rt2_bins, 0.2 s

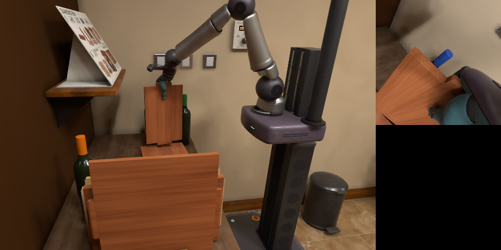R 499 -265 308, -4 -2 -100, 33 -94 1, 7, tips 16 36 124, 20 59 125, 4 58 125, -12 55 122, -28 56 109. Base. Camera 584 945 631, -17 -92 -37, -99 17 2

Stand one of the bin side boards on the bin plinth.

0 128 128 127 128 128 126 255 128 128 128 128 129 129 128 128 128 128 128 128 128 128 128 128 128 128
